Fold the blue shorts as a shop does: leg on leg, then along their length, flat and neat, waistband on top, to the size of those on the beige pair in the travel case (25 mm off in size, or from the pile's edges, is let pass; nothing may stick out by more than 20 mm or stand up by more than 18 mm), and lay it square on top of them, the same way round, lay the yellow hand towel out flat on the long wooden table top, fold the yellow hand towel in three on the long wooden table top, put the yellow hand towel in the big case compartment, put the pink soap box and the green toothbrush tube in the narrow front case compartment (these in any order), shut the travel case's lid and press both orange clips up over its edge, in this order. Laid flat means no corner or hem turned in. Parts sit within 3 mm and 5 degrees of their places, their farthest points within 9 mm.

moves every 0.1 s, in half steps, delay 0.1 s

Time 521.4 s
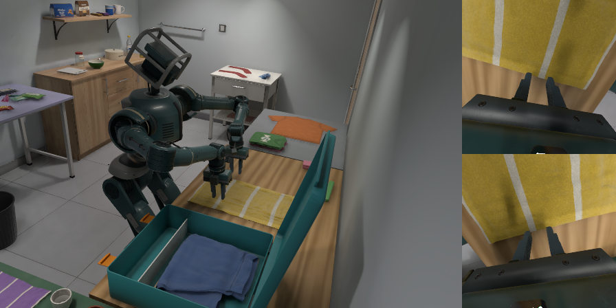C527 R507702553511599500593490465031e457627495 L528701610508599493407510535030e528640688

B443501501
B447500501
B458500501
B473500501
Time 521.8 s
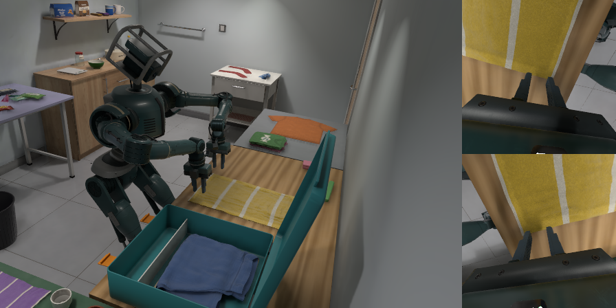C527 R485702562511599500593490465031e437627504 L506701619509599493407511535030e507640697

B489501500
hold
hold
hold
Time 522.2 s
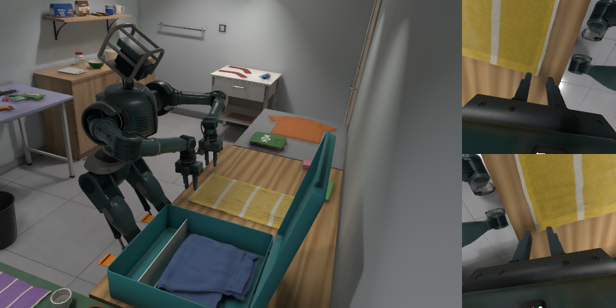C527 R479702565511599500593490465031e430627506 L499701621509599493407511535030e500640700

hold
hold
R500502500 L500502500
R502508497499500502500 L504508500502500501500
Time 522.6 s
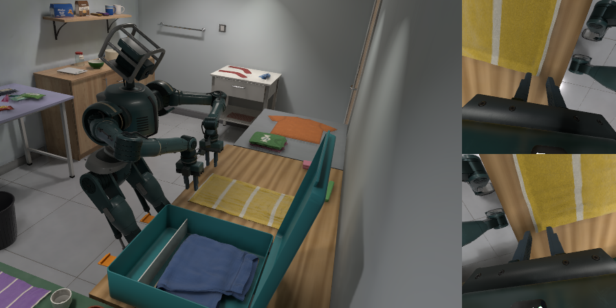C527 R479702564511599500593490465031e430627506 L500701621509599493407511535030e500640700

R501518494498500503504 L511518502503500502504
R504528490498500503500 L515528502503500502500
R504534490497502505500 L515534502506500501500
R502536492 L511534502
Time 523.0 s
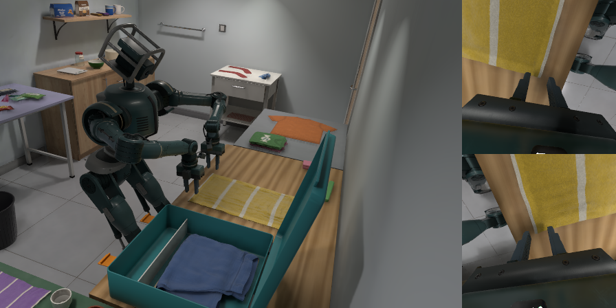C527 R479706563509600498593491465035e431629507 L502705622507600495407509535034e500642699

R500534496498500503500 L506532501503500502500
R500532500 L502530501
R502528501 L500528500
R500522500 L500522500
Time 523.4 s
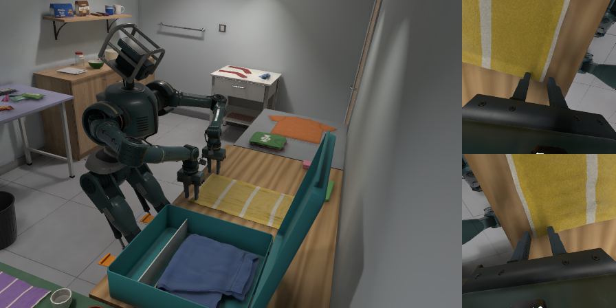C527 R479713562506600497594493465035e433632508 L503712622506600498407507535034e501645697

R500514500 L500514500
R500508500 L500508500
hold
hold
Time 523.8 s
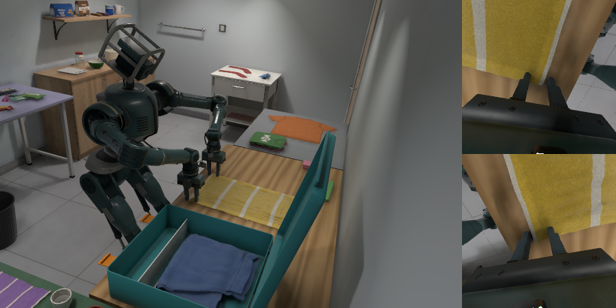C527 R480716562506600497593493465035e433634508 L503715622506600497407507535034e500646697

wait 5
L500502500
R501504498 L500504500
R503506499 L500506500
R500506500 L500506500
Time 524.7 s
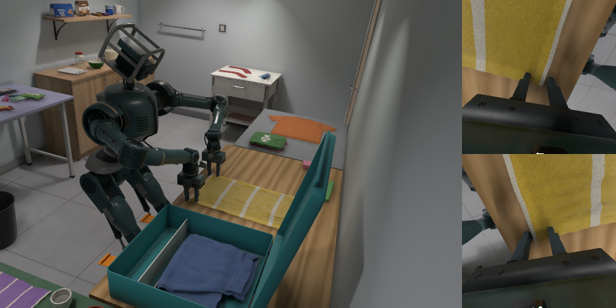C527 R480716562507600497593493465035e433634508 L503715622507600497407507535034e500647697

R503506499500500500495 L500508500500500500495
L503508499
R505506499502500501491 L505506499500500500490
R505506499 L505506499
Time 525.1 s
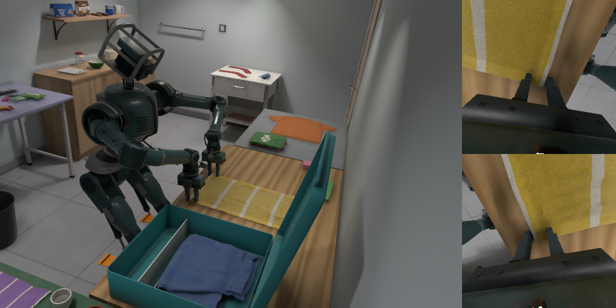C527 R480716562507600497593492465026e434635508 L503715622507600497407508535026e500647697

R504506498501500503495 L504506498502500501492
R504506498 L505506499
R504506498500500500494 L503506499501500503494
R504506498 L505506499
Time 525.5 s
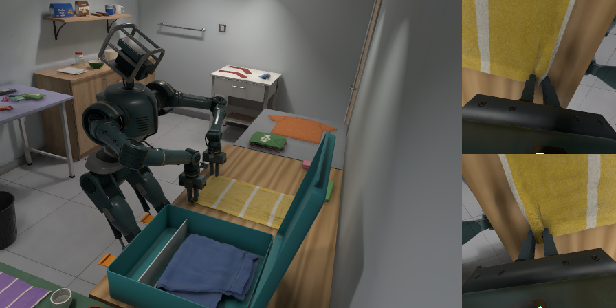C527 R481716562507600497593493465013e434635508 L505715621507600497407508535012e501647696

R504506498499500502496 L504506498500500500496
L505508499500500500500
R504506498 L503508499
R507506497 L505506499
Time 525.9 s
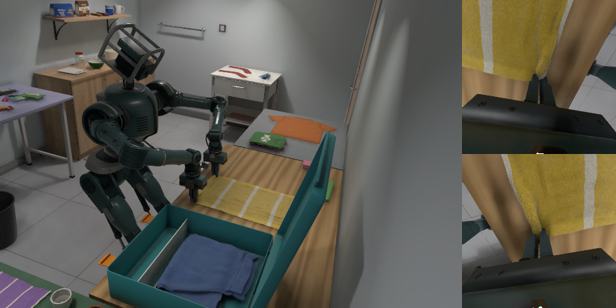C527 R482716561507600497593493465006e434635509 L505715621507600497407508535005e501647696

hold
hold
L503506499
hold
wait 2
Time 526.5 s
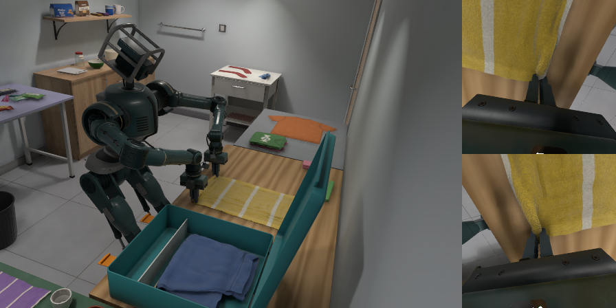C527 R483716561507600497593493465006e434635509 L506715621507600497407507535005e501647696

R490502501502500501500 L491502504
R478498505 L479498508502500501500
R462494512 L464494513
R452490517 L453490516
R446490519 L448490520501500503500
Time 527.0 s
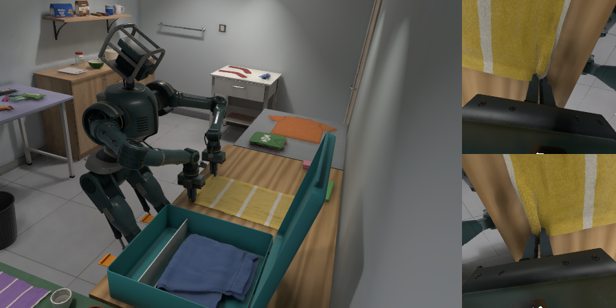C527 R480716562506600498593493465006e433635508 L503715622507600498407507535005e500647697

R446494519501500503500 L445494520
R446496519 L445494520501500503500
R446494519501500503500 L445492520
R449488518 L452486517502500501500
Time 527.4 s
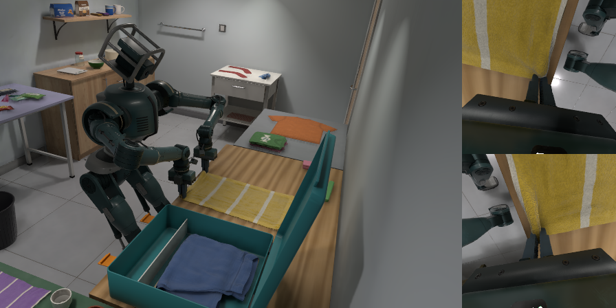C527 R468714566506600498594494465006e430634506 L491713626505600498406506535005e499647701

R461480514e493488496 L461480514
R488466504502500501500e494476499 L488466504
R512454496 L514456497
R527448491 L528450489501500503500
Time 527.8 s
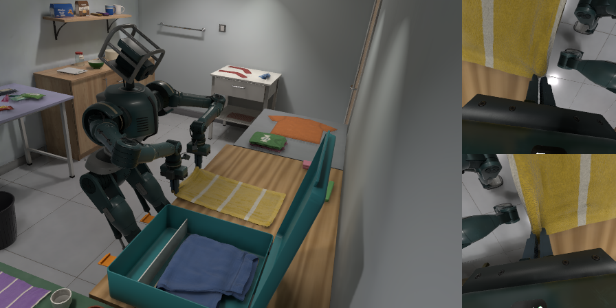C527 R460709569505600499594495465006e428632505 L483708629505600498406506535005e499645702

R532452489501500503500 L531452488
R533454488 L533456488501500503500
R536458487501500503500 L536460487
R539462486502500504500 L540464485502500504500e506476487
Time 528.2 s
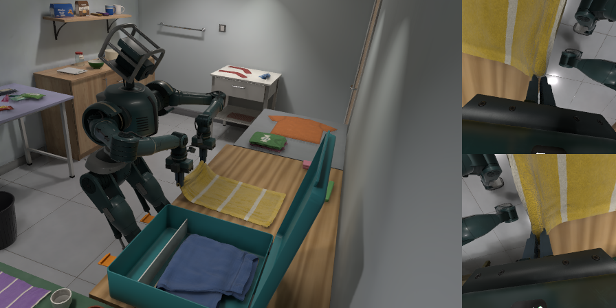C527 R466699567504600499594496465006e427626505 L490698627504600499406504535005e500640701

R540466485503500507500 L543466484503500507500e507476485
R544470482503500507500 L545470483503500507500
R547474484502500508500 L548476483503500507500
R548484483502500508500 L548484483503500507495
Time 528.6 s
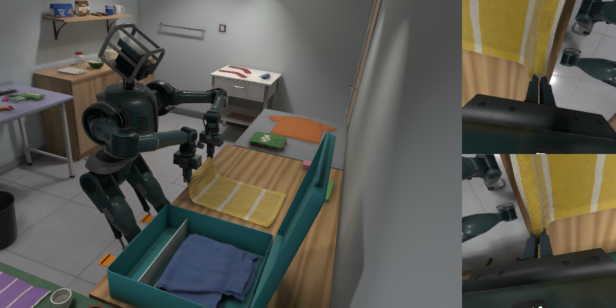C527 R475692564500600501594501465006e428624506 L498691623499600500406499535005e501636698

R548494483502500508500 L550494484504500509500
R549500481504500509500 L551500482504500509500
R551502482504500509500 L552502480504500509500
R551504482504500509500 L552504480504500509500
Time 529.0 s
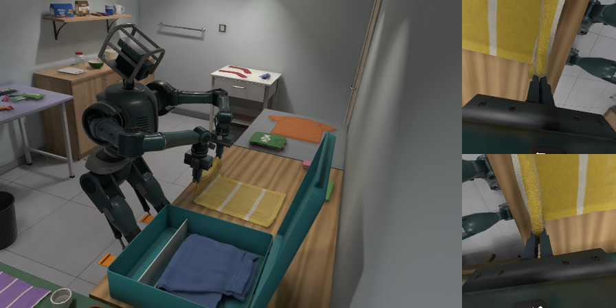C527 R485690560493600503593507465006e433624509 L508689620493600503407492535003e502636692

R549506481504498509500 L549506481504500509500
R549510481504500509500 L548512483504500509500
R547516484504500509500 L548518483504500509500
R547524484504500509500 L547524484504500509500
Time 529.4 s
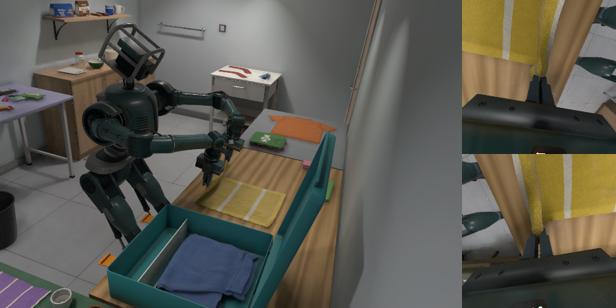C527 R496691556486599506593515465006e440627514 L519690615486599506407485534003e503637684

R544530485504500509500 L545530483505500508500
R540536485502500508500 L542536486503500507500
R534538486501500505500 L536538487501500505500
R533542488501500505500 L532542489501500505500
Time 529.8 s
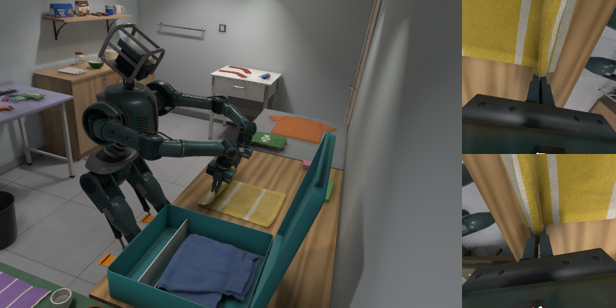C527 R505697553479597509591523466006e447632522 L528696612479597508409477534003e504640673

R531546488 L531548488502500504500
R524552491501500503500 L527550491
R519550493 L520550494
R514542497 L514542497500500500500
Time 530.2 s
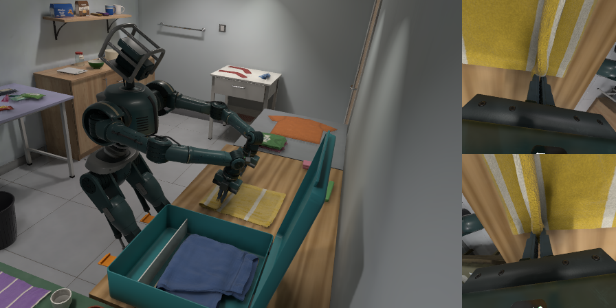C527 R511706550476597510590526466006e452639529 L534706610476597509409474534003e502644664

R509532496 L508532498
R504518498 L504516498
L500506500
hold
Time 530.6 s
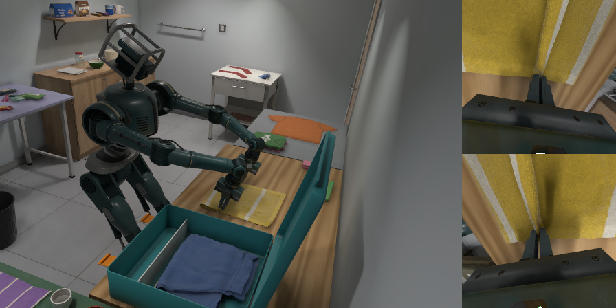C527 R513713549476597510590526466006e454643533 L536712609476597509409474534003e501648660

hold
hold
hold
R507500497498500496500 L507500497499500497500
R513498494498500492500 L513498494498500492500
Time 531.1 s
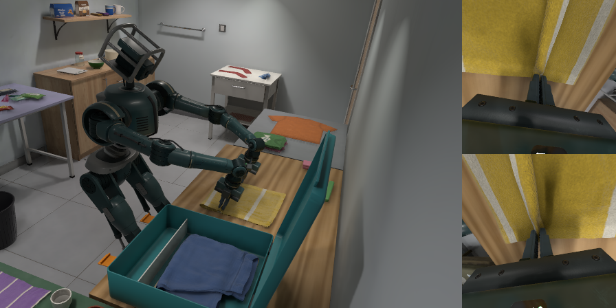C527 R513713549476597509591526466006e454643533 L536712609476597509409474534003e501648660

R516498493496500491500 L517498492497502489500
R516500493496500491500 L516500493495502490500
R518502494496500488500 L516500493495500490500
R518502494496500488500 L518500494496498488500
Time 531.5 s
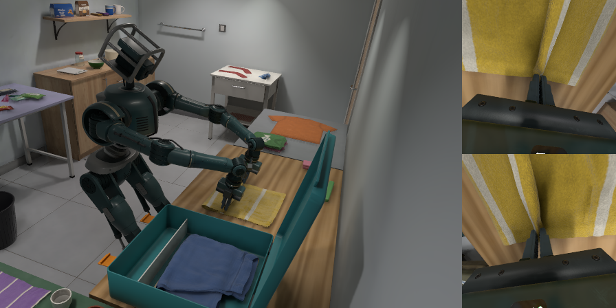C527 R516713548483598507592518466006e454642532 L540712608483598507408482535003e501647661

R518502494496500488500 L518502494496500488500
R515502495496500488500 L516504493496500488500
R509502496 L510502495
hold
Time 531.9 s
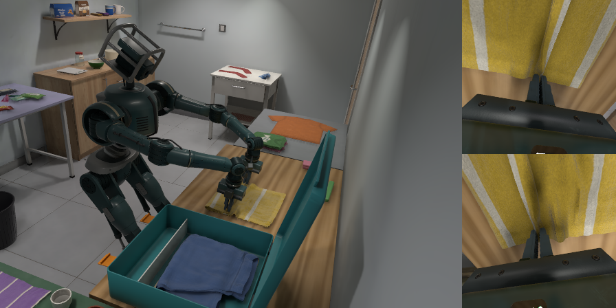C527 R520713547491600504593509466006e453642531 L543713606491600504407490535003e502647662

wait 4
L502502501
R501502498
hold
hold
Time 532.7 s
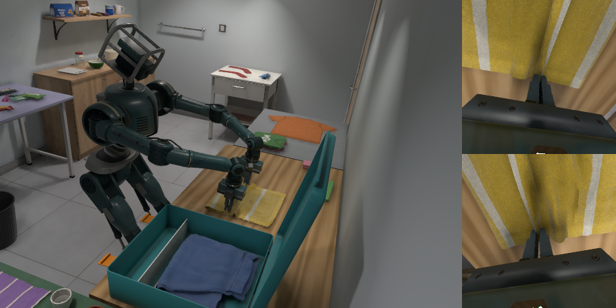C527 R520713547492600504593509465006e453642530 L543713606491600504407491535003e502647662

hold
R503502499499500497504 L504502498499500497510
R505502499497500493514 L507502497497500493517
R509502496497500493500 L509502496497500493500
R510502495497500493523 L511502497497500493514
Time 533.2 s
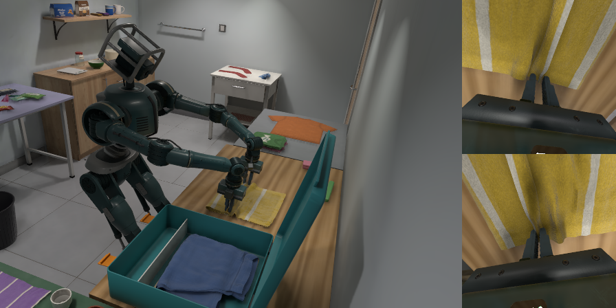C527 R520714547493600503594507465006e453642530 L544713606493600503407493535014e502647663

R512504496497500493500e502494501 L512504496497500493500
R512502496497500493514 L511502497498500492500
R514498497498500492500 L514500497498500492500
R515498495498500492500 L518500494498500492504
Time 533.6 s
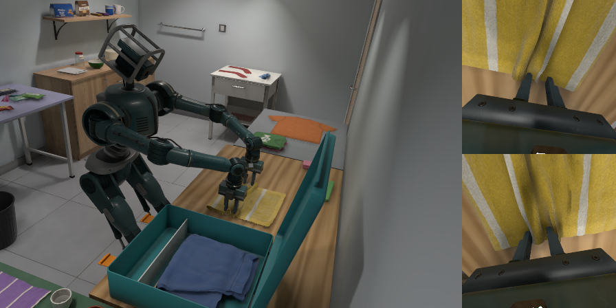C527 R523714546499600501594502465030e453641530 L546713605499600501406499535028e502647664

R516500493498500492500 L516502493497500493500
R518502494496500491500 L516502493497500493500
R518502494495500492500 L518502494498500492500
R516500493497500493503 L516502493498500492500
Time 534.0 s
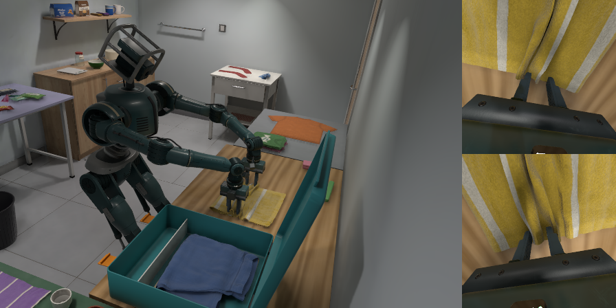C527 R526714544505600499594495465030e453640530 L550713604504600499406504535032e502647663

R516500493497500493503 L516500493497500493500
R516502493499502495500 L515500495497500493500
R509502496500500496497 L511502497
R504500498499500497500 L505502499499500497500
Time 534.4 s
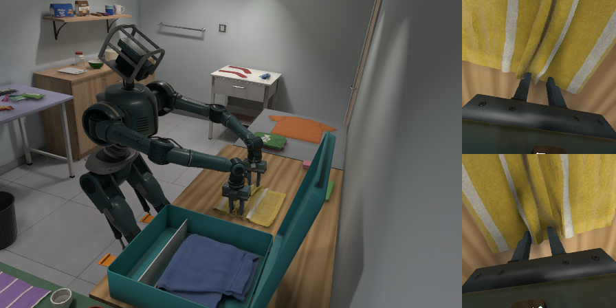C527 R529714543509600497593491465033e453641531 L552713603508600497407509535032e502647663

hold
hold
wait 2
R500492500500500500503 L500492500
R500482500 L498482499
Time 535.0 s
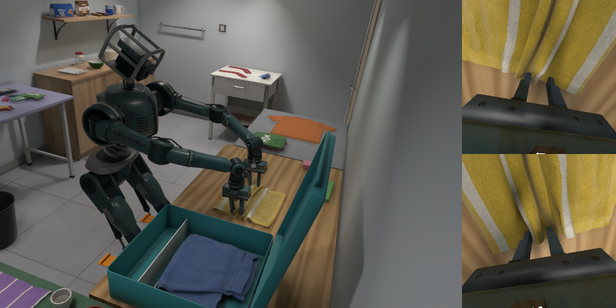C527 R530714543510599497593490465030e453641530 L553713603510599497407510535032e502647662

R498468499 L497470498
R496462500 L496462500
R492458502501500503500 L493458503501500503500
R488460504501500505500 L489458503501500505503
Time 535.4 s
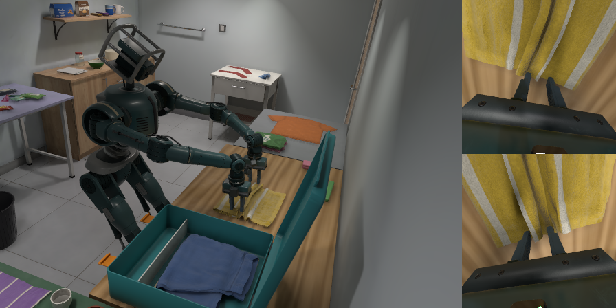C527 R529708543510599497593490465033e452637529 L552708602510599497407510535032e502644664

R489466503502500504500 L489468503
R491476504502500504500 L492476502501500503500
R493488503 L493488503
hold
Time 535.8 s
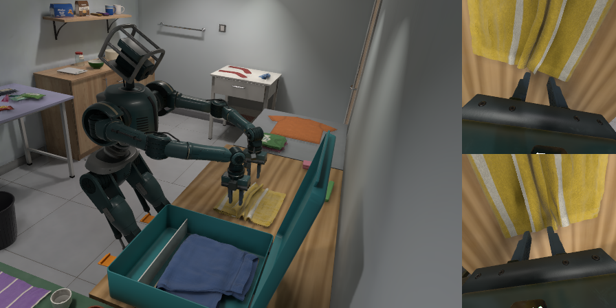C527 R527701543507600498593493465033e451634527 L550701603507600498407507535035e503641665

L500500500502500501500
hold
L500500500
hold
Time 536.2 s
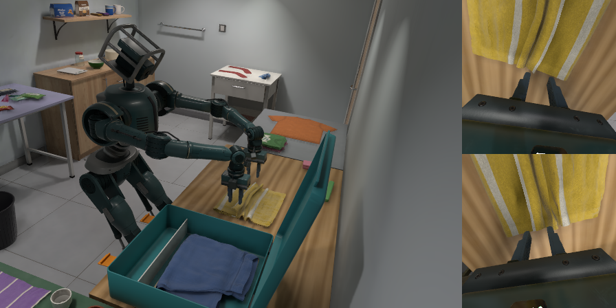C527 R527701544506600498593493465033e451633527 L550700603506600498407506535035e503640665

B502500500
B510500500
B524500499
B540500498
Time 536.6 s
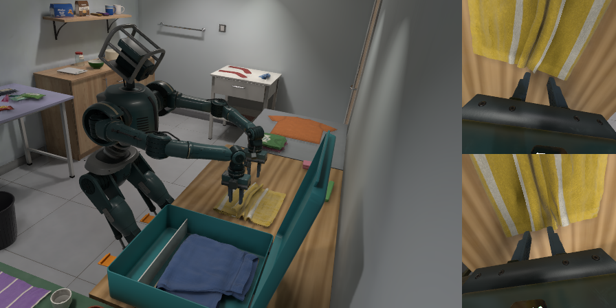C527 R528701543507600498593493465033e452633527 L551700603506600498407507535035e504640665

B551500498
B555500498
B551500498
B541500499
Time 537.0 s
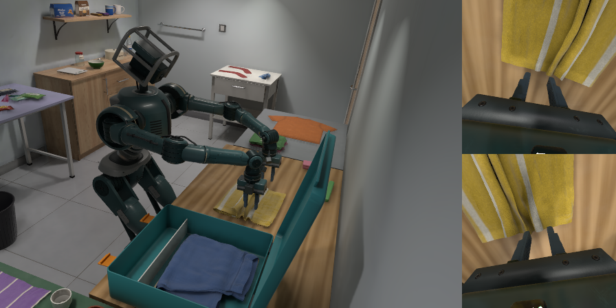C527 R545701536506600498593493464033e470633520 L569700595506600498407506536035e522640657

B525500499
hold
hold
hold
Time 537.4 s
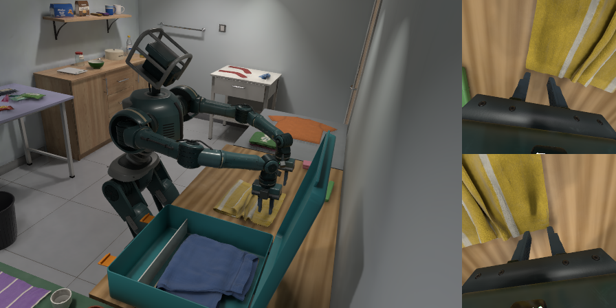C527 R557701531506600498593494464033e481634516 L581700590506600498407506536035e534640652

hold
hold
hold
R484500514503500502509 L480500502498500503505
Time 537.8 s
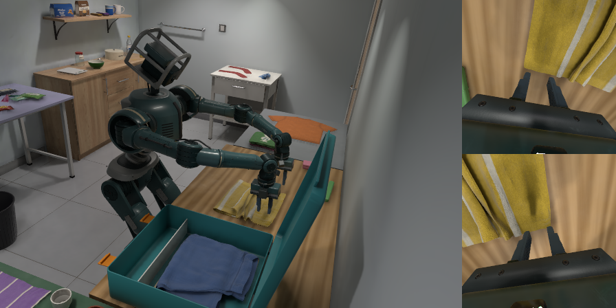C527 R556701531506600498593493464033e480634516 L580700591506600498407506536035e533640653

R471504529507500504525 L460504504498500508516
R456506546512498507500 L439508507496498514500
R447510552515498509540 L430512507494498517514
R450516547516498512500 L436514505493498519500
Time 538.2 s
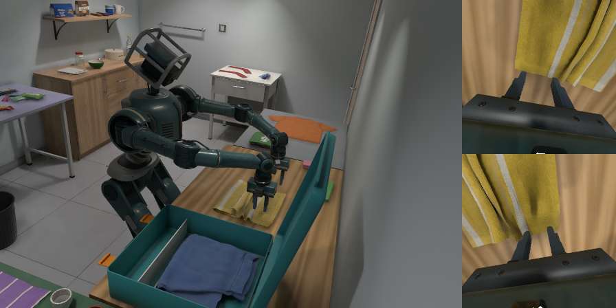C527 R551702537504600503593497464034e478633513 L573701591501600497407502535051e534641658

R462518535514500511500 L451516503494500517500
R475522522 L466522502497500512500
R480526514505500503500 L477528503500500507500
R485532509 L485532502501500505500
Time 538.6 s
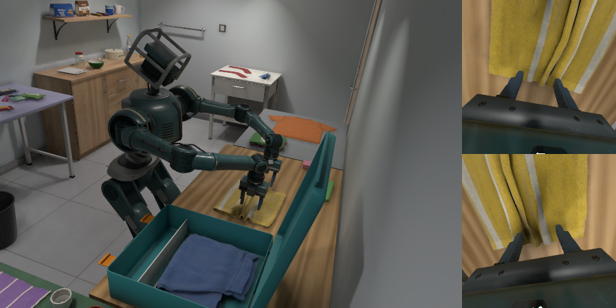C527 R542705545497599512593507465070e476636510 L562704592490599493407493535061e534644663

R490536505501500503500 L490536501
R495534504 L493534500501500503500
R499524502 L497524501
R500512500 L497512501
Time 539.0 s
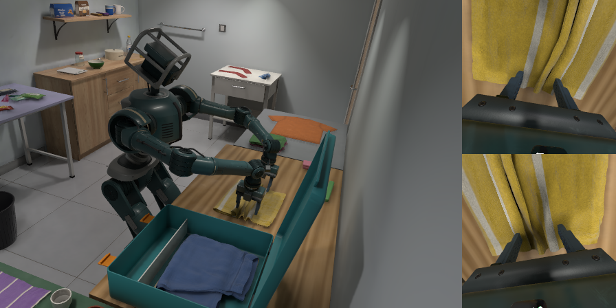C527 R540711546496599513593509465073e476639510 L560711593487599493407490535061e533648663

L500504500
hold
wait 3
R499500502 L498500499
hold
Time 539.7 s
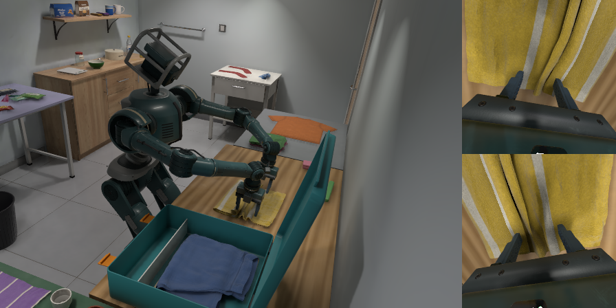C527 R540714546496599513593509465073e476640510 L559713593487599494407490535061e533649663

hold
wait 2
R498502499
L500502500
R500504500 L500504500
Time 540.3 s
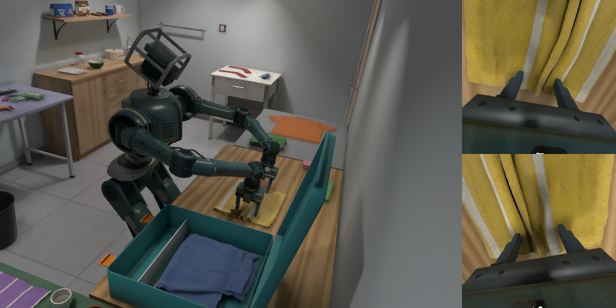C527 R539714546496599513593509465073e476640510 L559713593487599494407490535061e533649663

R500504500 L500506500
R499504502
R497504501500500500507 L497504501500500500509
R495504501 L493504503
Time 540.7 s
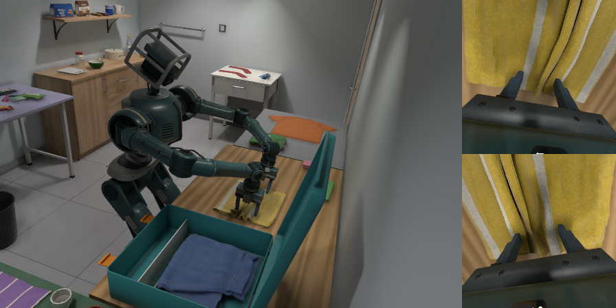C527 R539714546496599513593509465073e476640510 L559713593487599494407490535061e533649663

R493502503500500500510 L490504505500500500517
R493502503499500497500 L490504505499500497500
R495502501499500497507 L490504505499500497509
R492502502 L488504504
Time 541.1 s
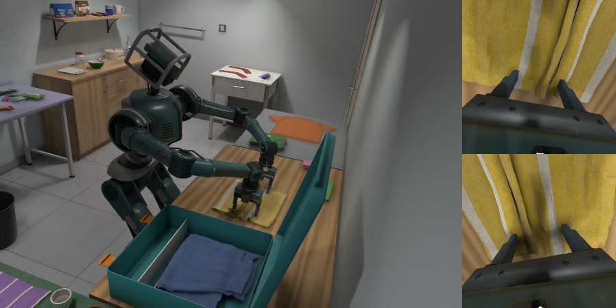C527 R538715547497599512593508465090e475640509 L557714593488599493407491535083e533649665

R492502502500500500507 L491504504499500497510
R492502502 L488504504
R493502503499500497506 L488504504498500499510
R491502504 L488504504500500500500
